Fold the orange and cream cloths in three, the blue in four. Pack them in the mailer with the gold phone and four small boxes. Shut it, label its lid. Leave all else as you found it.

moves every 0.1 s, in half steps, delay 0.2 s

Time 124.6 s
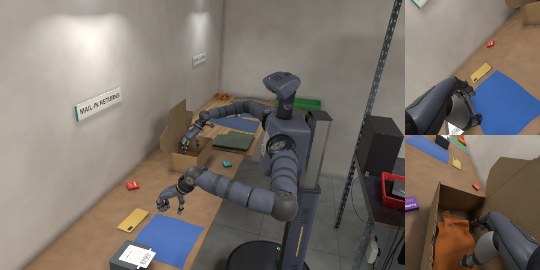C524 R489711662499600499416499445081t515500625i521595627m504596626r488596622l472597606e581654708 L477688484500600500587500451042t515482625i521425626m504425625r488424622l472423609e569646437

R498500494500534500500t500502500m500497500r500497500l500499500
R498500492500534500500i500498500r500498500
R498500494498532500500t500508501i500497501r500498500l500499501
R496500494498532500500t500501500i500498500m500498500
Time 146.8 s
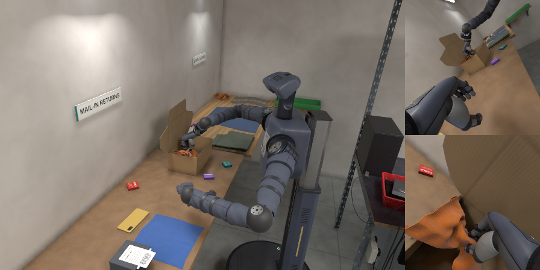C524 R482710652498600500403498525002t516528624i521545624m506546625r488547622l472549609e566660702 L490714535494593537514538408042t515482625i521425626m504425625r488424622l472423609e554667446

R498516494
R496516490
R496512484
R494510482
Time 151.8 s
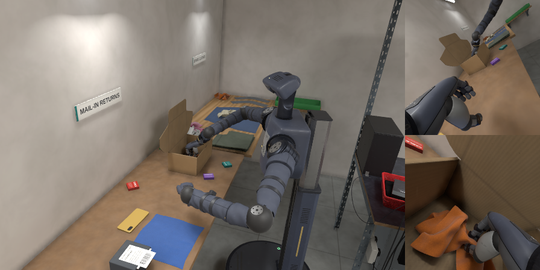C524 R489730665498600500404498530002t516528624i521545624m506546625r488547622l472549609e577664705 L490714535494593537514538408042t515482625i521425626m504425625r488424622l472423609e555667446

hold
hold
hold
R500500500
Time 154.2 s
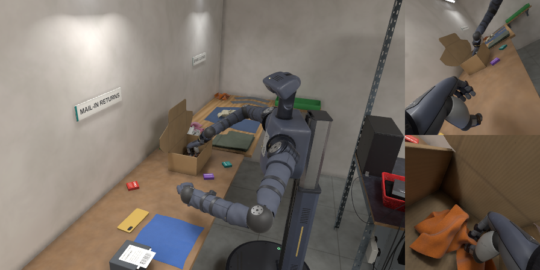C524 R490731668498600501405498530002t516528624i521545624m506546625r488547622l472549610e579662706 L490714535494593537514538408042t515482625i521425626m504425625r488424622l472423609e555667446

Rt500474501i501542502m499542502r499538499l500535499
Rt500469500i501539498m500533499r501525497l503527496
Rt500482499i500526493m500522496r502512498
Ri501519492m500517495r501505499l502507497
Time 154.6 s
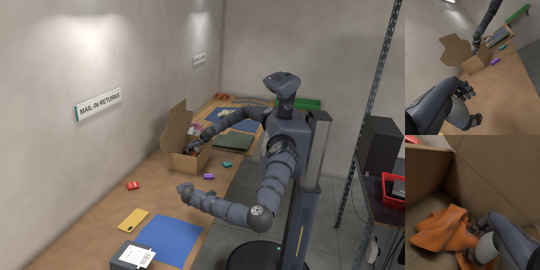C524 R490731668498600501405497530052t515512625i521578629m504581627r486584623l469584611e579662706 L491714535494593537514538408042t515482625i521425626m504425625r488424621l472423609e555667446

Rt500496500i500506498m500514497
Rt500500501i500497502l501502499
R500502498t500501500i500493504m500499501
R500504500m500492503
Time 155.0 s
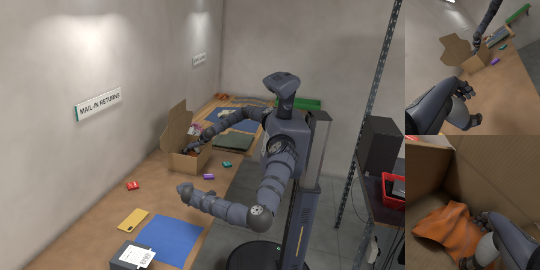C524 R490732668498600501405498530085t515500624i521598622m504601622r487592622l473591609e579663706 L490714535494593537514538408042t515482625i521425626m504425625r488424621l472423609e555667446

R500506500t500504500i500493501m500495503r500496500l499499500
Rt501511501i500491500m500495502
Rt501517501i500489500m500494501r500496500l499499500
Rt501513500r500497500l500501500
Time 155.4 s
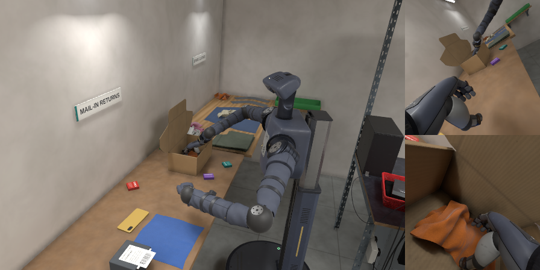C524 R490732668497600501405497530078t515501624i521591625m504598625r487590622l473589609e578663706 L490714535494593537514538408042t515482625i521425626m504425625r488424622l472423609e554667446

Rt500507500m500494500r500496500l500500499
Ri500497500m500494500r500494500l500497499
Ri500497500m500493500r500493500l500495499
Rt500500499
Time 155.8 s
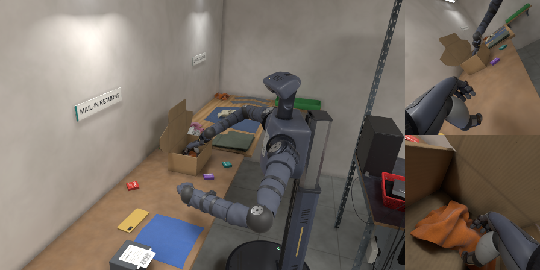C524 R490732668497600501405497530060t515512625i521582625m504593625r487586622l473586610e578663706 L490714535494593537514538408042t515482625i521425626m504425625r488424622l472423609e555667446

Rl499498500
R500500500500500500500t500499500r500498500l499498500
R502492500i500499500m500496500r500498500
R504482502i500499500r500498500l500498500
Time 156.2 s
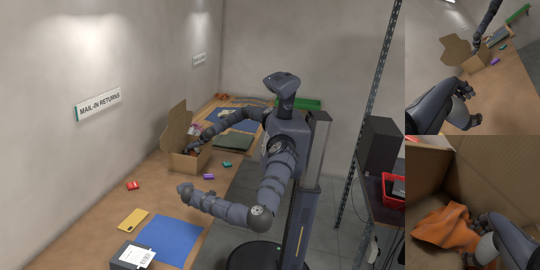C524 R490732668497600501405497530057t515512624i521580625m504589625r487580622l472581609e578663706 L490714535494593537514538408042t515482625i521425626m504425625r488424622l472423609e555667446

R502472500t500498500i500505500m500497500r500506500l500503500
R502466500t500491500i500512500m500506501r500514500l500514499
R502466500t500491500
R502466500m500506500
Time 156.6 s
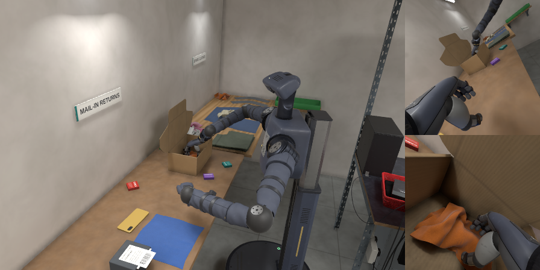C524 R490727668497600501405497530061t515509625i521584626m504586625r487584622l472585609e579661707 L490714535494593537514538408042t515482625i521425626m504425625r488424622l472423609e555667446

R502456500
R504440500i500501500
R506432498
R506430498
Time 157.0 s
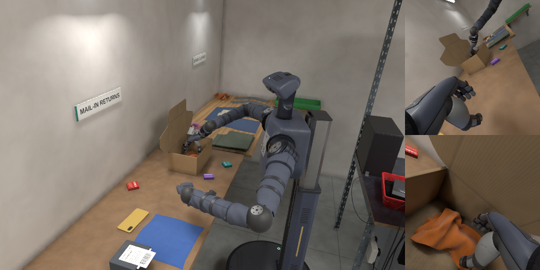C524 R491717668497600501405497530074t515502625i521591625m504592625r487592622l472592608e581658708 L490714535494593537514538408042t515482625i521425626m504425625r488424621l472423609e554667446

R506430498
R508432498
R522442492
R538454485
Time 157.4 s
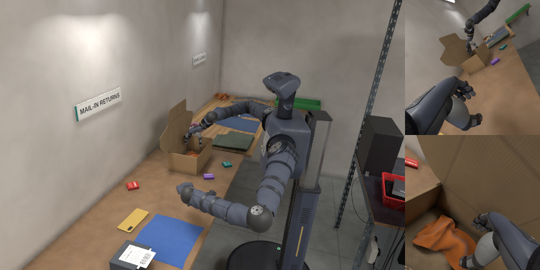C524 R492702668497600501405497530075t515502624i521592625m504592625r487592622l472592608e582653709 L490714535494593537514538408042t515482625i521425626m504425625r488424622l472423609e555667446

R548460481
R552462481
R552462481
R548464481
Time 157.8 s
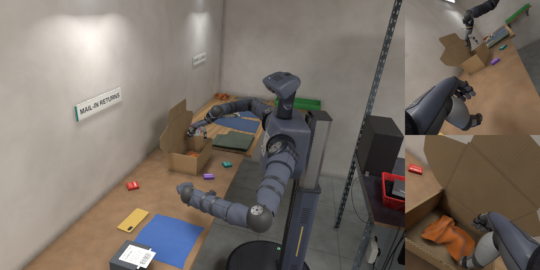C524 R502692664497600501405497530075t515502624i521592625m504592625r487592622l472592608e587650710 L490714535494593537514538408042t515482625i521425626m504425625r488424622l472423609e555667446

R532476487
R512490496
R502500500
hold
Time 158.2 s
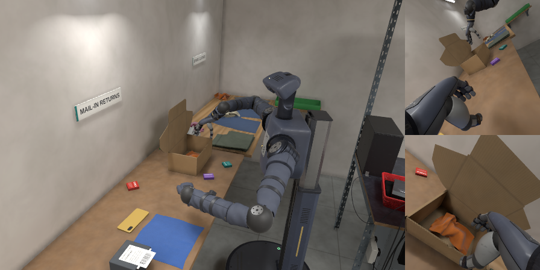C524 R509687661497600501405497530075t515502624i521592625m504592625r487592622l472592608e591648711 L490714535494593537514538408042t515482625i521425626m504425625r488424622l472423609e554667446

hold
hold
B500500503
B500500514
B500500532
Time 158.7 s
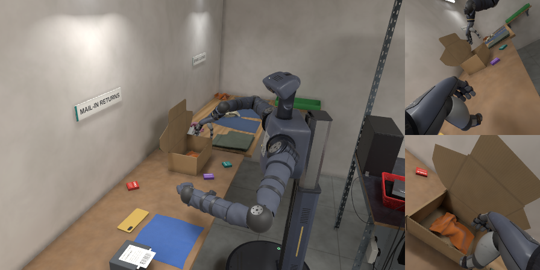C524 R509687661497600501405497530075t515502624i521592625m504592625r487592622l472592608e591648711 L490714535494593537514538408042t515482625i521425626m504425625r488424622l472423609e555667446

R498500496 B500500549
L502500494 B500500559
B500500563
B500500560
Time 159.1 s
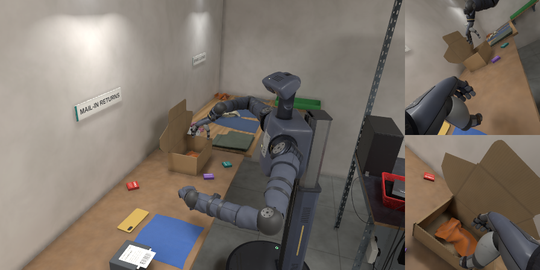C524 R499687650497600501402497520075t515502624i521592625m504592625r487592622l472592608e572648707 L495714522490593536524537410042t515482625i521425626m504425625r488424622l472423609e572667439

L500500502 B500500550
B500500536
B500500518
R500500502 L498500504
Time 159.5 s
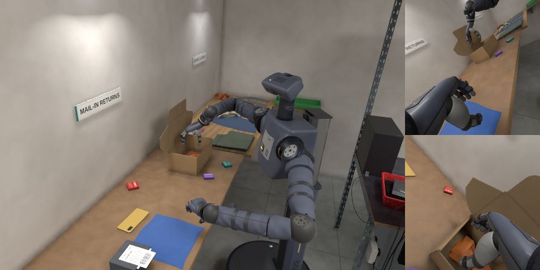C524 R488687629497600501400497503075t515502624i521592625m504592625r487592622l472592608e552648699 L505714502484593534539538416042t515482625i521425626m504425625r488424622l472423609e592667435

R502500504
hold
hold
hold
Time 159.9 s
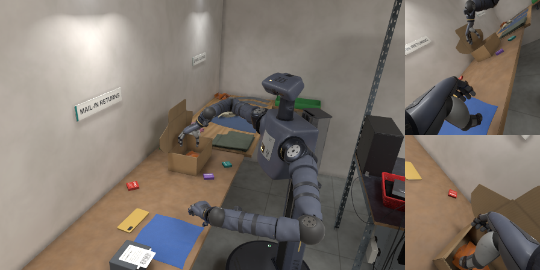C524 R487687627497600500400497501075t515502624i521592625m504592625r487592622l472592608e551648698 L506714501484593534540538416042t515482625i521425626m504425625r488424622l472423609e593667434

hold
hold
R501500468t500501500i500499500m500498500r500499500l500499500 L486488488496496498500
R503502432t500504500i500498500m500499500r500495500l500496501 L470476477492494496500
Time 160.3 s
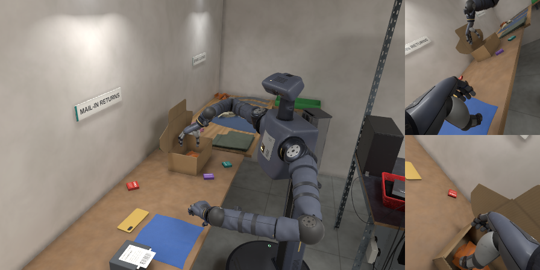C524 R487687627497600500400497502075t515502624i521592625m504592625r487592622l472592608e551648698 L506714501484593534540538416042t515482625i521425626m504425625r488424622l472423609e593667434

R500502416500498500500t501514500i500493500m500496500l500497501 L461472471490492494500
R500504416t500504500i500495500m500495500r500495500l500497500 L461474469490492494500
R502502420t500504500i500495500m500495500r500495500l499500499 L463472473492492494500
R504500420500498500500t499503500i500495500m500495500r500495500l499500499 L465472473492492494500t500499500i500501500m500501500r500501500
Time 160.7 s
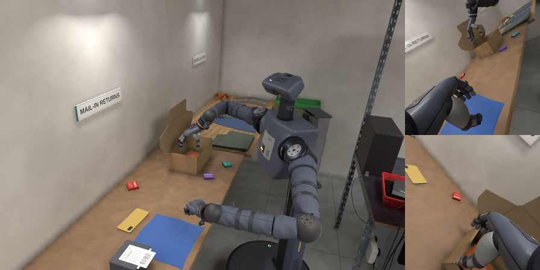C524 R488687616497600500400497501068t515506625i521589625m504591625r487588622l473586610e540652692 L501710497485595529544533416042t515482625i521425626m504425625r488424622l472423609e590665435

R502500420t500503500m500495500r500495500l499502499e433510429 L465472473490492494500
R502502420t500503500i500495500m500495500r500495500l499499498e439504427 L463472471490492494500
R502502420500498498500t500503500i500495500m500495500r500495500 L463472471490492494500
R502502420t500504500i500495500m500495500r500495500l499508498 L463472473490492496500
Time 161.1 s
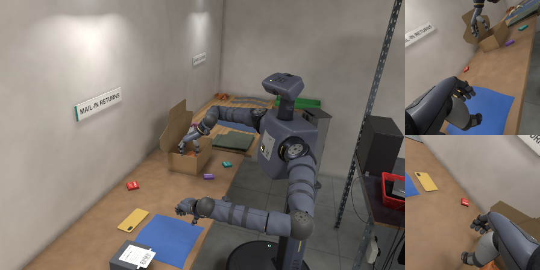C524 R488688598497600500400497500056t515512625i521582625m504584625r487583622l473582611e524656677 L493704490488597522550525417041t515481625i521425626m504425625r488425622l472423609e584664436

R502504420t500504500i500495500m500495500r500495500 L465472473490492496500
R502504420t500504500i500496500m500495500l500507499 L465474475492492494500
R496508418m500499500l501500500 L468486481494490496500
R490512416498498500500t501512498i500493499m500497499e472502423 L472498491494490496500
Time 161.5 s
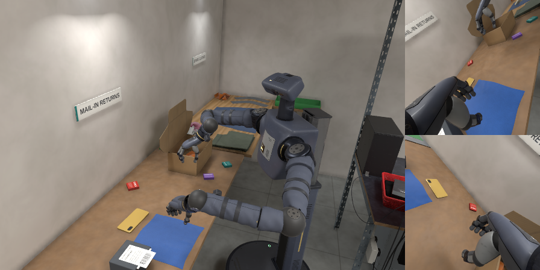C524 R488688581498600500400498499046t515516625i521577626m504578625r487577622l472589609e513657660 L485698484491599514556517419041t515481625i521426625m504425625r488425622l472423609e577661437

R486514416t500503500i500498500m500499500l500492500 L474504495494490496500
R486514416t500509498i500496499m500496499l500487500 L474504495496488496500
R488516416t499495501i500504501m500500501l499491500 L472502495496488498500
R488516416i500503500l500496500 L472502495496488498500e478490508
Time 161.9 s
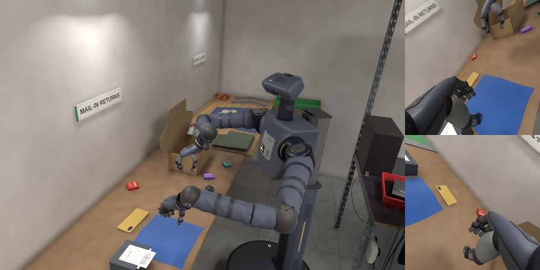C524 R487691563498600500400498499034t516524624i521571625m504575625r487575622l473588609e507658643 L479697481494599509562511423041t515481625i521426625m504425625r488425622l472423609e571660439

R486516416l500498500 L474504495496488496500
R486514416 L474502495496488496500
R488514416l500499500e502494420 L474504495496488496500
R488514416 L474504495496488498500
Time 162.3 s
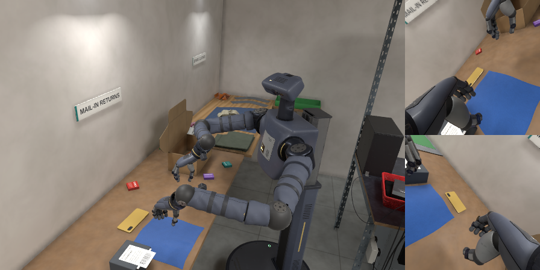C524 R483695542499600500400499499039t515520625i521574625m504574626r487575622l472577609e505660620 L472698479496600505570507429041t515481625i521426625m504425625r488425622l472423609e565659442

R486514416 L474504493496490498500
R488514422e514492424 L476502494496490496500
R493508452e509488454 L484500496
R498502484e502490486 L494500500498498500500
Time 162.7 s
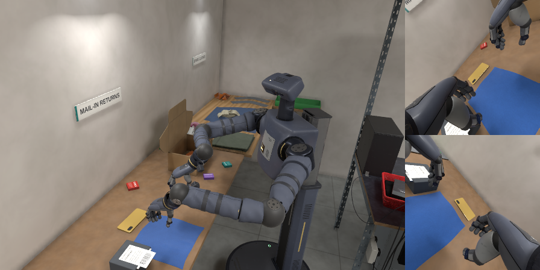C524 R481698524499600500400499498040t515519625i521574625m504574626r487575622l472577609e507659603 L467698477498600502576503435041t515481625i521426625m504425625r488425622l472423609e561658445

hold
hold
hold
hold
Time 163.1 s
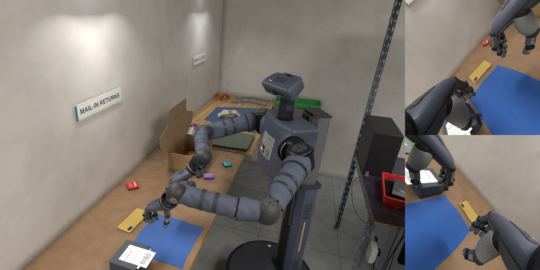C524 R480699520498600500400498498040t515519625i521574625m504574626r487575622l472577609e507657601 L465699477499600501577501437041t515481625i521426625m504425625r488425622l472423609e560658445

R498522496e500498498 L498522500
R496542494 L496544500
R494550492 L496554502
R494552490 L494552502
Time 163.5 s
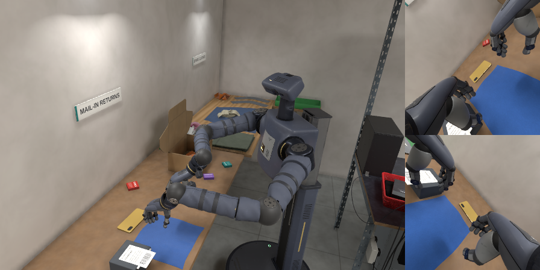C524 R480701519498600500400498498040t515519625i521574625m504574626r487575622l472577609e507657601 L465700477499600501577502437041t515481625i521426625m504425625r488425622l472423609e560658446

R496552490 L496552500
R496550490502502502500 L496550500
R496550490 L496550500
R496550492500500500500 L494550500
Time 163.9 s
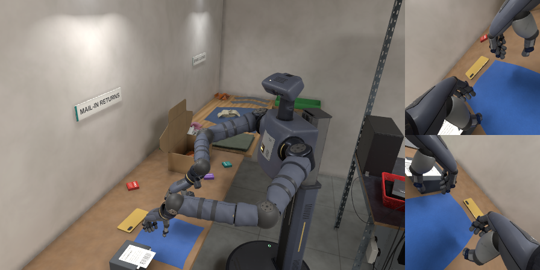C524 R479712517499600500400499498040t515519625i521574625m504574626r487575622l472577609e509663599 L464712477499600501577501437041t515481625i521426625m504425625r488425622l472423609e559664447

R498544494e508518494 L498544502
R500536498e506512496 L498536502
R500532500e506514498 L500534500
R500532502e506516498 L502532500
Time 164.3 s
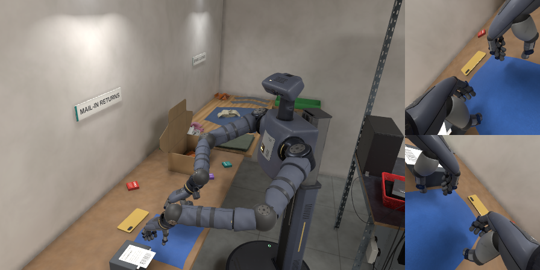C524 R478723515498600500400498499040t515519625i521574625m504574626r487575622l472577609e512668596 L463723477499600501577502437041t515481625i521426625m504425625r488425622l472423609e558669450

R500534502e506516498 L500532500
R500530500e506512498 L500532500
R500520500 L500520502
hold
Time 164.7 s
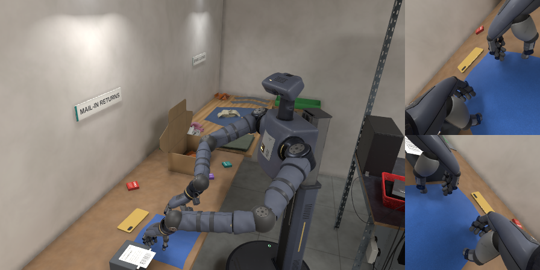C524 R478730516498600500400498499040t515519625i521574625m504574626r487575622l472577609e513671596 L463731477499600501577501437041t515481625i521426625m504425625r488425622l472423609e558672452

hold
hold
hold
hold
R500502500 L500504500
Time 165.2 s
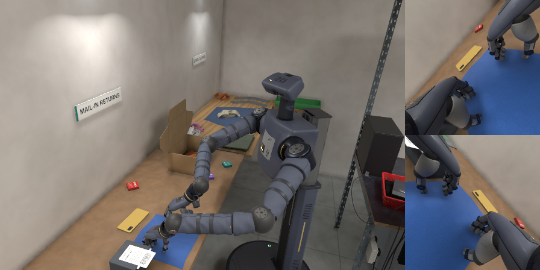C524 R478732515498600500400498499040t515519625i521574625m504574626r487575622l472577609e513672596 L463732477499600501577502437041t515481625i521426625m504425625r488425622l472423609e558672452

R500506500 L500508500
R500510500 L500510500
R500510500 L502512500
R500510500 L500512500502500500500
L500512500t501500500
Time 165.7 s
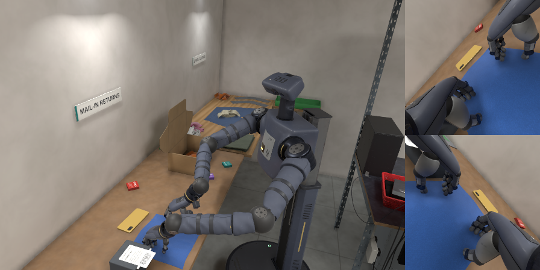C524 R478733515498600500400498499040t515519625i521574625m504574626r487575622l472577609e514672595 L463733477499600501577502437041t515481625i521426625m504425625r488425622l472423609e558673452

R498512500 L500514500
Rt501499500 L500514500500500500500
hold
hold
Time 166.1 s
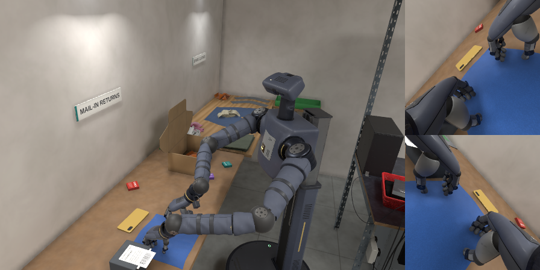C524 R478733515498600500400498499040t514519624i521574625m504574626r487575622l472577609e514672595 L463733477498600501578502437041t514481624i521426625m504425625r488425622l472423609e558673452

Rt501504500i500496500m500494500r500494500l500496500 Lt501495500i500505500m500505500r500505500l500504500
hold
Ri500496500l500495500 Li500505500m500505500r500505500l500504500
Rt501505500i500496500m500494499r500494500l500495500 L500514500t501495500i500506500m500505500r500505500l501505500
Ri500496500m500494500r500494500l500495500 Lt501495500i500505500m500505500r500505500l501505500
